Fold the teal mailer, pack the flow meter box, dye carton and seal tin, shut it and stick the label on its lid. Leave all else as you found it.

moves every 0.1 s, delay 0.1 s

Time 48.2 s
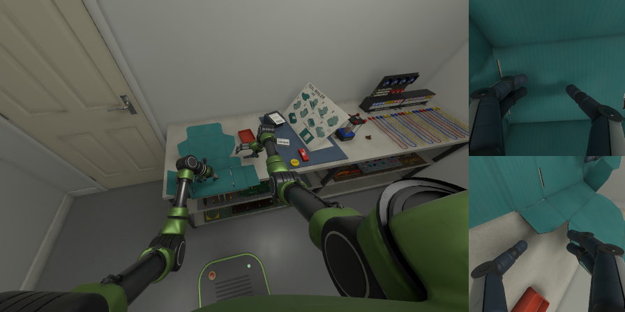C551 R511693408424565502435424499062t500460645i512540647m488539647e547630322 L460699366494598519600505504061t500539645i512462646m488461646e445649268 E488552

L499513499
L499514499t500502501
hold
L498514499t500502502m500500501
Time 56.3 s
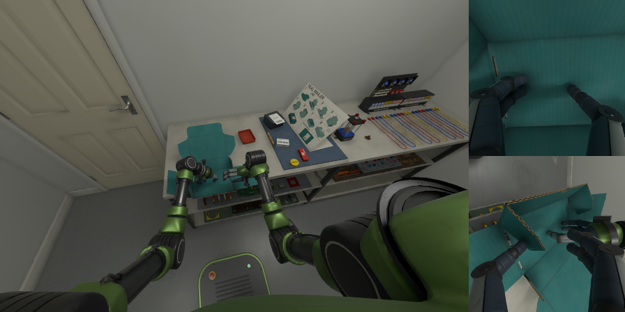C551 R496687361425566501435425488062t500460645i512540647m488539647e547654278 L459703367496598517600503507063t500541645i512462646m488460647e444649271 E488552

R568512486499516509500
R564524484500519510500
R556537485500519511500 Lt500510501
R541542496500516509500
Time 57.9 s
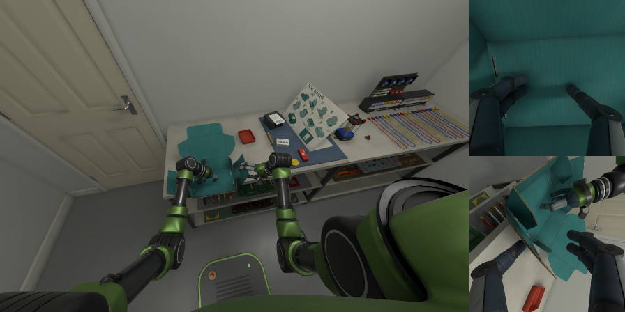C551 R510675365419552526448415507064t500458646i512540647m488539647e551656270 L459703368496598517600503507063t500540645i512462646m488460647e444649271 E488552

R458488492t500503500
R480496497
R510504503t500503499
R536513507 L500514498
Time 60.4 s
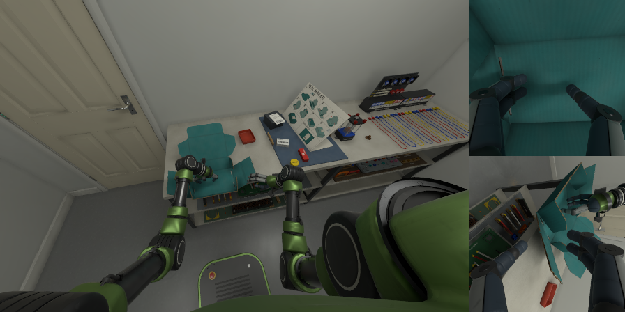C551 R526687355418551526449414507062t500460645i512539647m488539647e552656257 L459701366495598517600504507062t500540646i512461646m488461646e444649269 E488552

R492488494491518515500t500512500i500488500m500488500 L477469499500493498500t500488500i500512500m500512500
R485482497487526520500t500502500i500498500m500498500 L466460500499492498500t500498499i500502500m500502500
R476477505484534522500t500510497i500492498m500492498 L456460506500493498500t500490498i500508499m500507499
R470474512482539521500t500502500i500498500m500498500 L451466512502496498500t500498500i500501500m500501500
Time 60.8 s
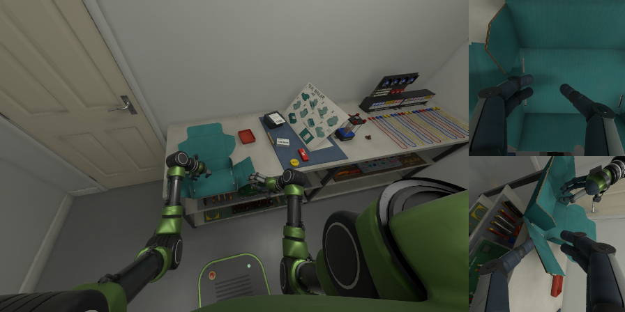C551 R522682354418540540470409528042t500470646i512530647m488530647e551656253 L450690366496598517599502515042t500530645i512471647m488470646e442649269 E488552

R466474515480541521500t500510498i500492499m500492499 L456475517504498498500t500490498i500508499m500508499
R465475515479541521500t500499501i500499501m500499501 L466482518505499497500t500501501i500501501m500502501
R465480510478541522500t500504499i500496499m500496499 L480490513505500498500t500495499i500504499m500504499
R467484505478540524500t500496501i500501500m500501500 L491495507503500499500t500503501i500499500m500499500
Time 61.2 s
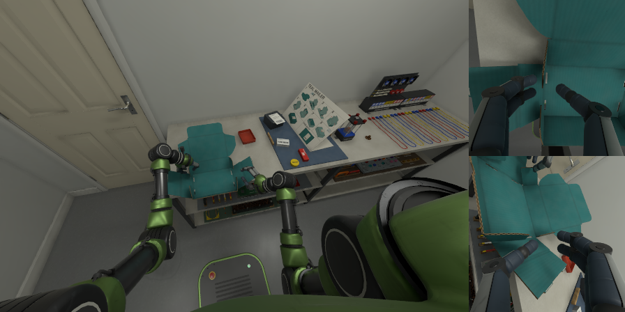C551 R511673360436535569514417555030t500477645i512524646m488524646e552656247 L436681372498598521598498518031t500524645i512476646m488476646e437647274 E488552

R470490498477538526500t500497501 L498498502i500499500m500499500
R474496493476536527500m500502501
R479505488475534528500i500501501
R485513485476533529500
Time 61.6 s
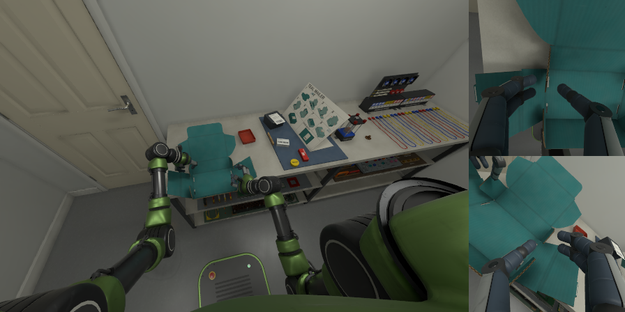C551 R501670361461542582563446557033t500474645i512525646m488525646e556655243 L435680374499597523598497518033t500525645i512475646m488475646e435646275 E488552

R494522483477532529500
R503527483479531528500
R508526486484525522500 L500499499
R510522490489518516500
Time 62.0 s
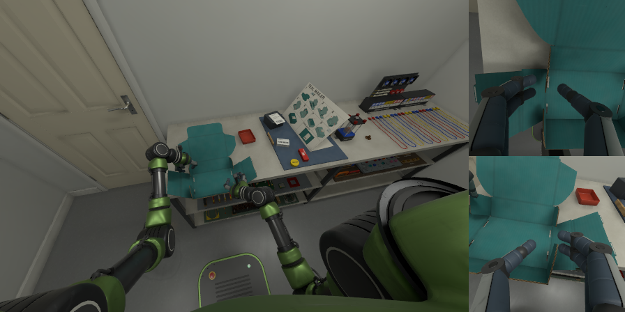C551 R499678355478555581593488534034t500474646i512525647m488525647e560654237 L435680374499597523598497518033t500526645i512475646m488475646e436646275 E488552

R507513495495510508500
R503506498
hold
R500500499500500500500
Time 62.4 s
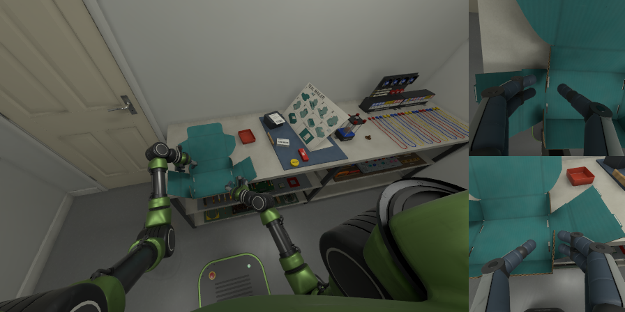C551 R501683353482558579597499523034t500474646i512525647m488525647e562652234 L434680374499597523598497518033t500526645i512475646m488475646e435646275 E488552

hold
R501499499t500504500i500495500m500495500 L500500499t500496500i500503500m500503500
R503502501499502501500t500505500i500494500 L500503500500500499500i500504500m500504500
R504505504499505503500t500505500i500494500m500495500 L500508501500501498500t500496500i500504500
R505510508498507504500t500505500i500494500m500495500 L500515502t500496500i500504500m500504500
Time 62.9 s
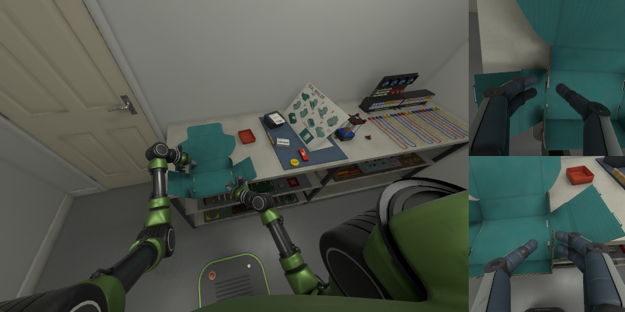C551 R502683354482558579597500522028t500477646i512522647m488522647e562652234 L434681374499597523598497518028t500523645i512477646m488477646e435646275 E488552

R505515511498508504500t500505500i500494500m500495500 L501522504501501498500t500496500i500504500m500504500
R503518512t500505500i500494500m500495500 L501526505501501498500t500496500i500504500m500504500
R500519511500503502500t500505500i500494500m500495500 L501527505t500496500i500504500m500504500
R499517509500501501500t500505500i500494500m500494500 L501523505t500496500i500504500m500504500
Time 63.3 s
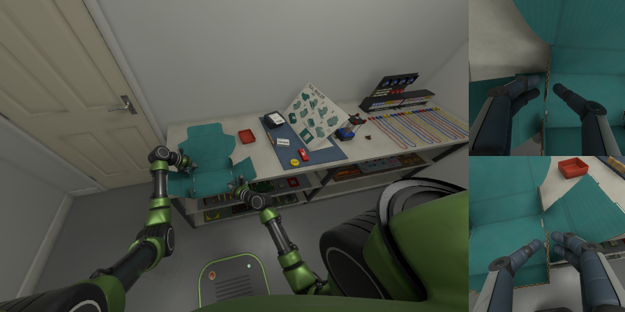C551 R503689358486560579599505514014t500484646i512514647m488516647e561653236 L435689376502597523598494517018t500518645i512482646m488482646e435646276 E488552

R499514507t500505500i500494500m500494500 L501518503t500496500i500504500m500504500
R499508504t500505500i500494500m500494500 L501511502t500496500i500504500m500504500
Rt500505500i500494500m500494500 Lt500496500i500504500m500504500
Rt500505500m500494500 Lt500496500i500504500m500504500
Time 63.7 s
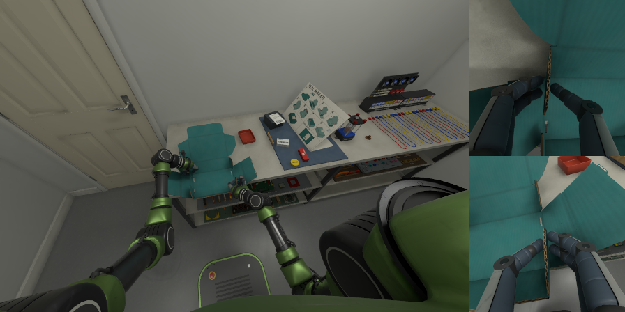C551 R503694360486560579599505513002t500489646i512508647m488509647e560654238 L435695377502597524598494517009t500513645i512487646m488487646e435645276 E488552

R500500499t500505498i500495498m500497498 Lt500496500i500504500m500504500
R499501502498499499500t500513493i500489494m500491495 L500499500501500501500t500496500i500504500m500504500
R499501506495499498500t500520487i500483490m500485491 L500500500503500501500t500496500i500505500m500504500
R497501511491498497500t500521487i500482490m500484491 L501501501507499503500t500501500i500502500m500499500
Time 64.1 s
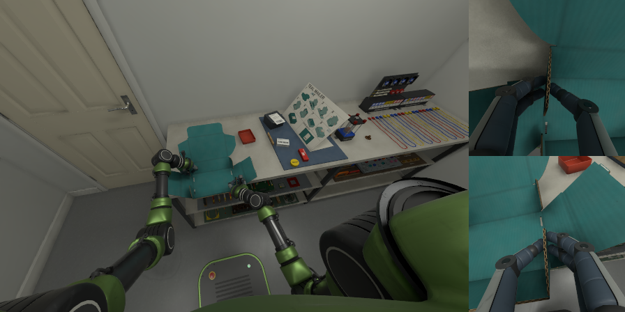C551 R502694361486561578599505514000t500492645i512506647m488507646e560654239 L435695377502597524598494516001t500509646i512491647m488491647e435645277 E488552

R496502516488498496500t500521488i500482490m500484492 L501502502510499504500t500492496i500506497m500505497
R495502520485497496500i500482491 L502503503513498505500t500484491i500512494m500512494
R495503521483497495500 L502504504516498505500t500478487i500517491m500517492
R495503522482496495500t500520489m500483492 L502505504518498505500
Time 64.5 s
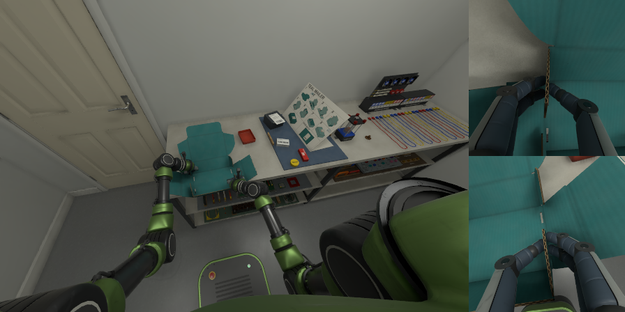C551 R501695367487572568599503516000t500492644i512505646m488507646e555656248 L435696379497593536598497518000t500507644i512492646m488492645e436648272 E488552

R494504521482496495500 L502506504518498505500t500481489m500515493
R494504521483496496500 L502507504519498505500i500517491
R494505521483497496500 L501508504519498505500
R495504519484497497500 L501508503518498505500
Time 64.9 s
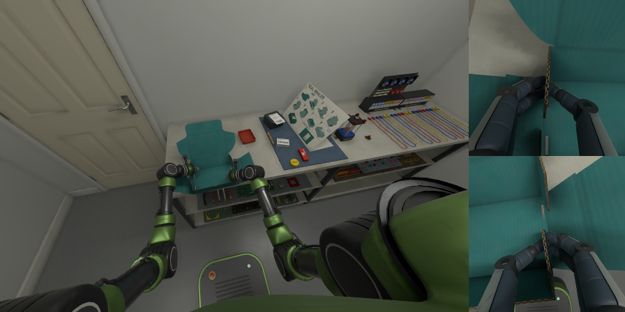C551 R499697374489586550598500520000t500492644i512505646m488507646e549656266 L435697381490582556598499520000t500506644i512492646m488492645e439651263 E488552

R496503516486497497500 L501508502517498504500
R497503510491498498500 L501507501513498503500
R498501505495499499500 L501506499509499502500
L501504498505500501500
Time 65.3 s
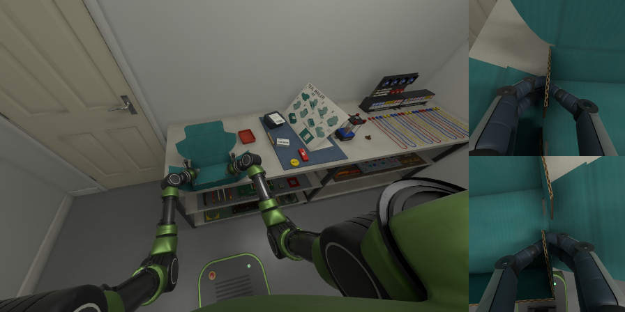C551 R498699379491593536597500523000t500492644i512505646m488507646e545653280 L435699382484569570598500522000t500506644i512492645m488492645e441654255 E488552

R500500500
hold
hold
L501503499501499500500
L502504499502497500500
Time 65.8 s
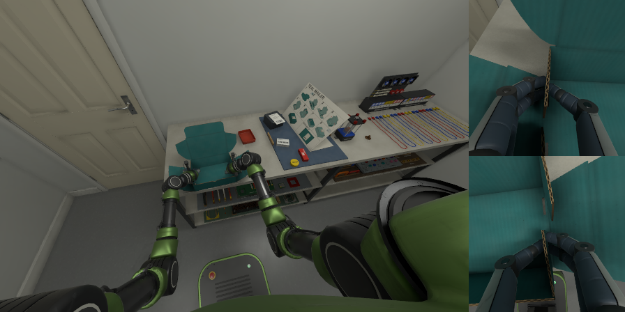C551 R497699379491593535597500524000t500492644i512505646m488507646e545653281 L435699382483567573598500522000t500506644i512492645m488492645e441654253 E488552

L503507498504497501500
L502509498504498501500
L502511497504499501500
Ri500483492m500482491 L501512497504500500500
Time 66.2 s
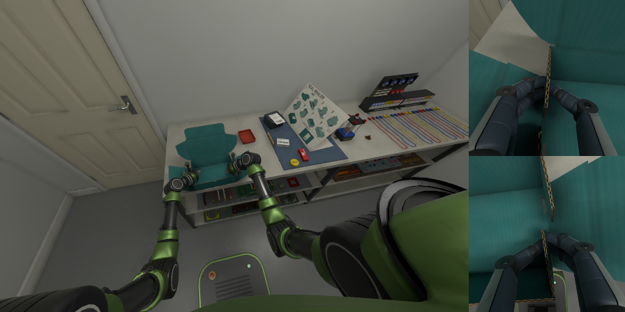C551 R497699379491593535597500524000t500492644i512505646m488507646e545653282 L436700382480563575597500525000t500506644i512492645m488492645e442655251 E488552

L501513497503500500500
L500513497502500500500
L500513497
hold
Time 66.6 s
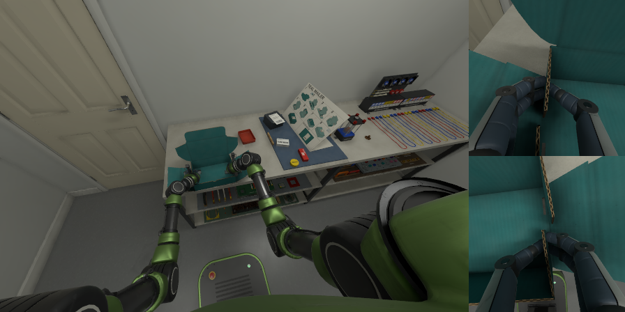C551 R497699380491593535597500524000t500492644i512505646m488507646e544653282 L436701382479559578597500526000t500506643i512492645m488492646e442655250 E488552

hold
hold
L501512498
Rt500515493i500487494m500486494
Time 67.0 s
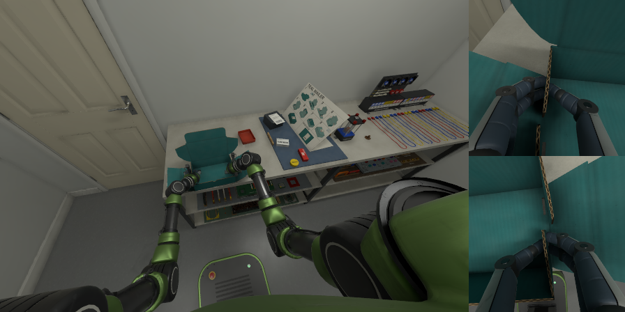C551 R497699380491593535597500524000t500492644i512505646m488507646e544653282 L436701382479560577597500526000t500506643i512493645m488492646e442655250 E488552

R499499500t500505498i500495498m500495498
Rt500499500i500501500m500501500 L501513498
R499498499t500498500i500502500m500502500
R500496499t500497500i500503500m500503500
R500490497t500497500i500504500m500504500 L501514498
R501482495t500488500i500514500m500512500
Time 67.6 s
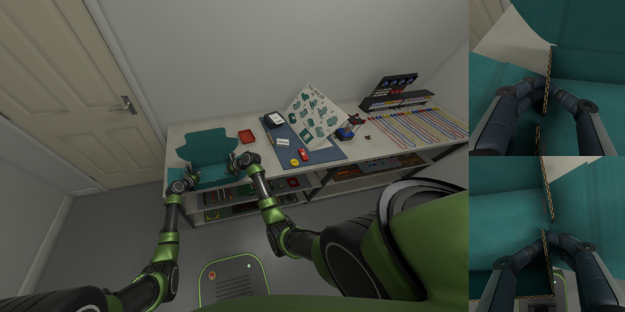C551 R497698379491593535597500524004t500489645i512508647m488510647e544653282 L436701382479560577597500526000t500506643i512493645m488492646e442655250 E488552

R504470490t500480501i500520500m500519500
R508463485t500482501i500520500m500518500
R516464477t500489500
R525472471501500500500
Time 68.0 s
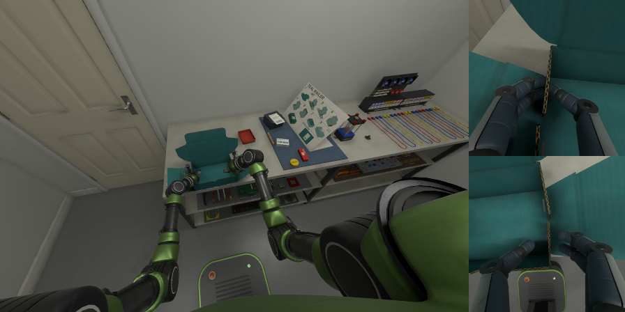C551 R499687375491593535597500524041t500470646i512528647m488528647e545653280 L436701382479560577597500526000t500506643i512493645m488492646e442655250 E488552

R537485471504501502500
R546497476509502504500t500499500
R555508484514504506500
R560516491518504506500
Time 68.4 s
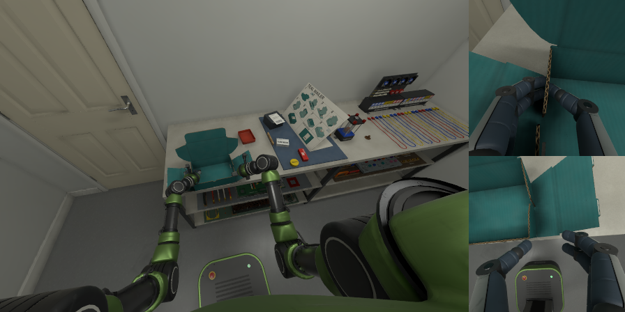C551 R513682366488590542597502522047t500467645i512532647m488532647e550656268 L436701382479560577597500526000t500506643i512492645m488492646e442655250 E488552

R559522499519504503500
R553525506519504499500
R538525516517504494500
R521522525514505492500
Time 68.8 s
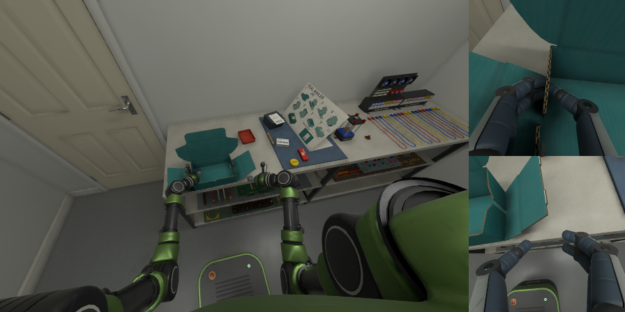C551 R533689366487577562598502518048t500467645i512532647m488532647e551656251 L435701382479560577597500526000t500506643i512492645m488492646e441655251 E488552

R502510531510505496500
R488496530505504503500
R477482519500502513500
R469474508495500521500
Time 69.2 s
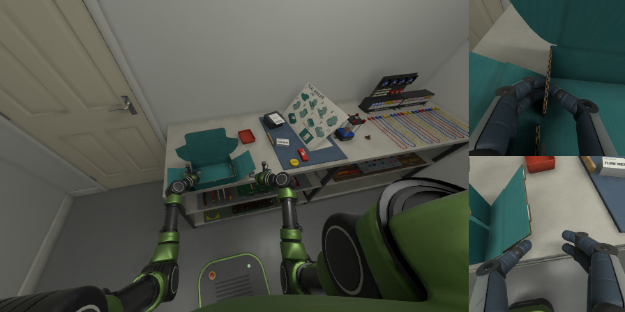C551 R534692376492570571599498513048t500467645i512532647m488532647e551656253 L435701382479560577597500526000t500506643i512492645m488492646e442655251 E488552

R462473499493497526500
R456477496492494527500
R453485495491492525500
R452492495491491521500
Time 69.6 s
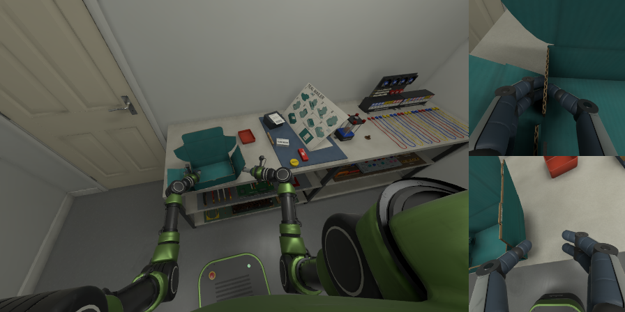C551 R521683376468570564595529516047t500467645i512532647m488532647e552656257 L435701382479561577596500527000t500506643i512492645m488492646e442655251 E488552

R453500497493490514500
R456506501496491507500
R461511509500493501500
R466513517503495497500t500494501
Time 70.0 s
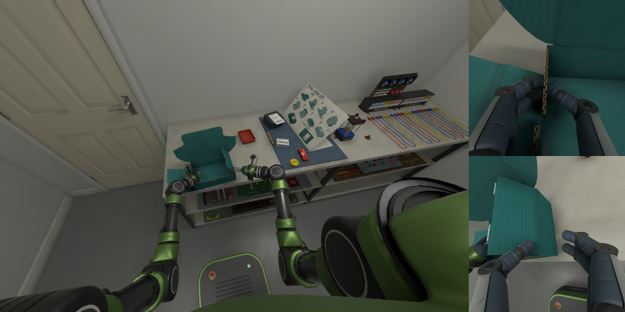C551 R504682375451568554587544523042t500473644i512532647m488532647e551656262 L435701382479561577596500526000t500506643i512491645m488492646e441655251 E488552

R471515526505498495500t500492502
R476515533506500493500t500493502
R480516535507501492500
R484517534507501490500
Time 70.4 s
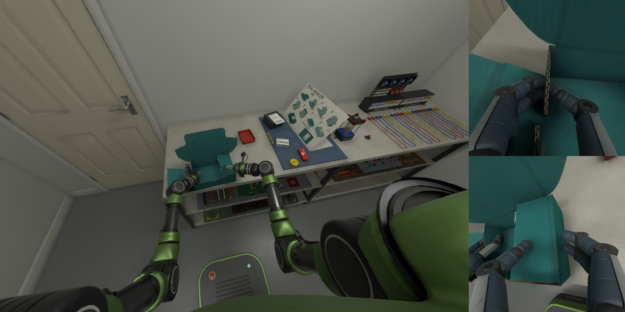C551 R495687384453568557588538528050t500465646i512532647m488532647e550655271 L436701382478561576596500527000t500506643i512492645m488492646e442655251 E488552

R489516527506501490500
R492512519504500491500t500501499
R496508510502500494500t500502499
Rt500503499
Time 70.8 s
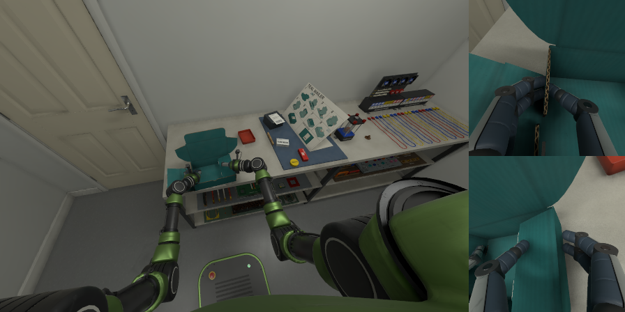C551 R491692393461568562592526529051t500463646i512532647m488532647e547654279 L436701382478561576596501527000t500506643i512492645m488492646e442655250 E488552

hold
Rt500503500
hold
R499501501500500499500t500501500i500496500m500495500
R499505502500501495500t500499500i500495500
R499508504501501490500i500495500m500495500
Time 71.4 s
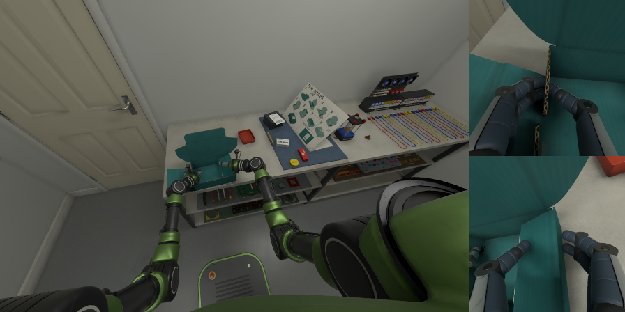C551 R491693393462569562592524530049t500465646i512531647m488531647e547654280 L436701382478561576596501527000t500506643i512492645m488492646e442655250 E488552

R499513505501502485500i500495500m500500499
R500515505501502483500i500495500m500501500
R501516504502501483500i500495500
R502515504502500486500i500495500
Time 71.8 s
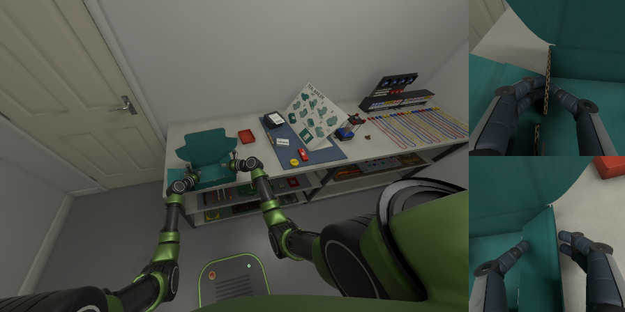C551 R491696394474572564595510528046t500464645i512525647m488528646e545653281 L436701382478561576596501527000t500506643i512492645m488492646e442655251 E488552

R502513503i500495500
R503510503i500495500
R503506503499501501500i500495500
R503504503498501504500i500495500
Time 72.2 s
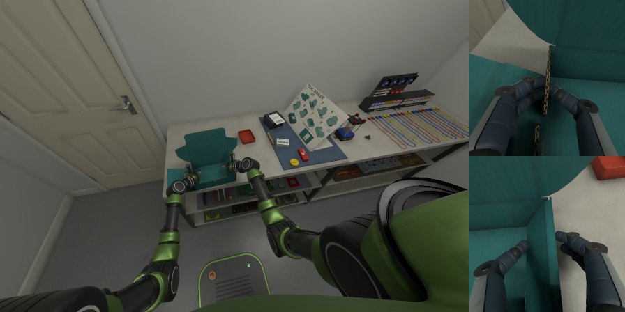C551 R493701395482574565596498528043t500464645i512519647m488529647e544653282 L436701382478561576596501527000t500506643i512492645m488492646e442655250 E488552

R502502503498500507500i500495500
R502501502498500508500i500495500
R502500502498500509500t500501500i500495500
R502499502499500510500t500501500i500495500
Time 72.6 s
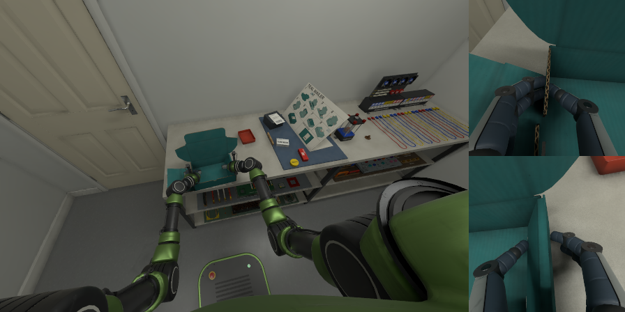C551 R494701396477574563596506528041t500463646i512513647m488529647e545653283 L436701382478561576596501527000t500506643i512492645m488492646e442655250 E488552

R502499502499500511500t500501500i500495500
R502499502500501511500t500501500i500494500
R502500501500501508500t500509498i500494497m500493498
R501501501500500505500t500520496i500490495m500486497
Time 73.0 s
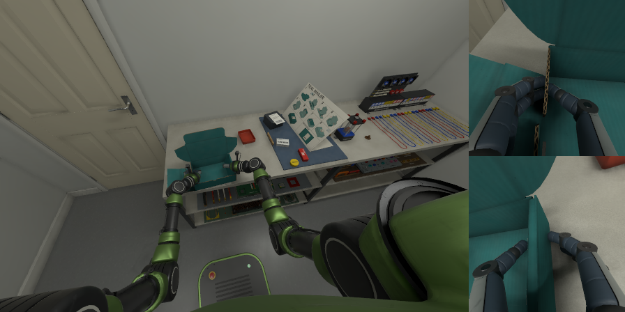C551 R494701396469572562595517528040t500461646i512509647m488529647e546653283 L436701382478561576596500527000t500506643i512492645m488492646e442655250 E488552

Rt500527493i500486492m500482495
Rt500521494i500486493
Rt500521494i500481492m500488497
Ri500480491
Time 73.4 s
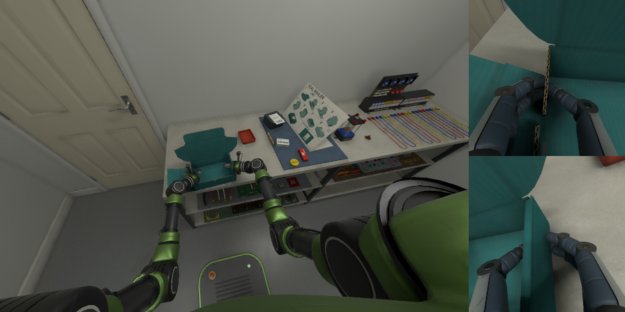C551 R495701396465570562593523527021t500471644i512506645m488512642e547653283 L436701382478561576596500527000t500506643i512492645m488492646e442655250 E488552

Rt500521494i500479491
hold
R499500500500500499500t500519494i500483492m500497498
R498500500501500495500t500516496i500485494m500499500
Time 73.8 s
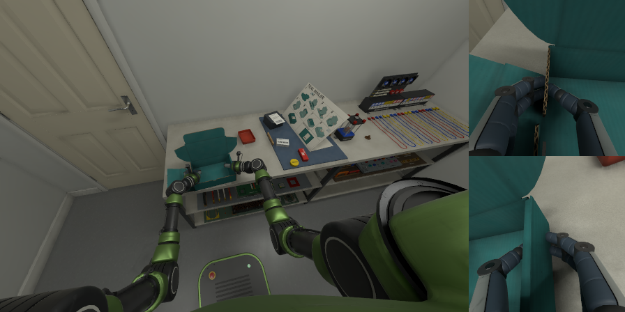C551 R495701396465570562593523527020t500471644i512505646m488510643e547653283 L436701382478561576596500527000t500506643i512492645m488492646e442655250 E488552

R497502501502500490500t500514496i500487494m500501500
R495504501503499484500t500512498i500488495
R494505501503499481500t500510498m500501500
R493505501503499480500t500508499i500487495
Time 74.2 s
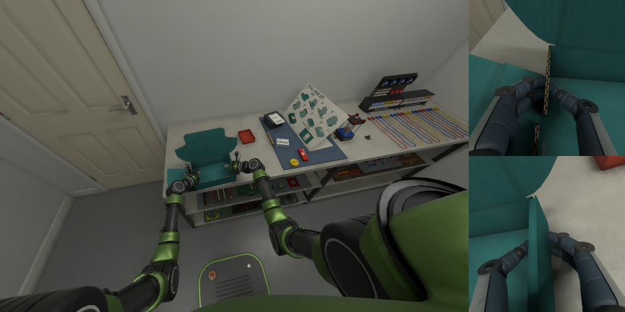C551 R494702396472572564595513527020t500472644i512507647m488511643e546653283 L435701382478561576596500527000t500506643i512492645m488492646e442655250 E488552

R493506501503499481500t500506499m500502501
R494506502502499486500t500505499i500486494m500502501
R496506502m500502501
Rt500504500
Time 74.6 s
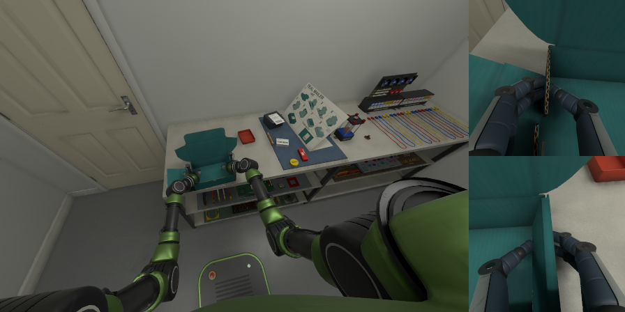C551 R493702397487573567596491528022t500472644i512511649m488513644e543653283 L435702383478561576596501527000t500506643i512492645m488492646e441655251 E488552

hold
Rm500501500
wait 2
R497504501499499500500t500510498i500476489m500496499
R498503502498499502500t500518495i500471485m500491497
R498502502497499505500
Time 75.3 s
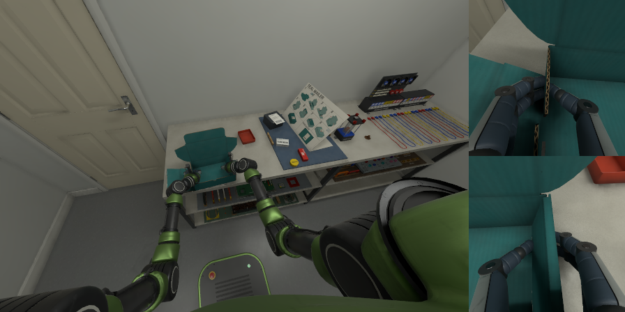C551 R493702397489573567596490528023t500472645i512511649m488514644e543653283 L435701382478561576596501528000t500506643i512492645m488492646e441655251 E488552

R498500502497500507500t500520494i500468483m500491497
R499499501497500508500t500519494
R499499501497499509500
R499499500497499509500t500514495
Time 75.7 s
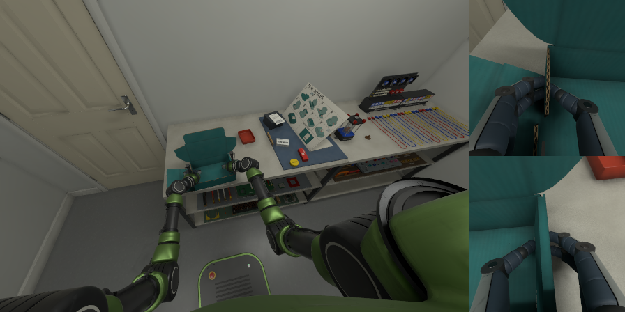C551 R493702397483574565596498527014t500477644i512507647m488508643e544652284 L435701382478561576596501528000t500506643i512491645m488492646e441655250 E488552

R498500499498499509500t500511496
R498500498498499510500
R498500498498499510500i500476486
R498500499499499511500t500508497
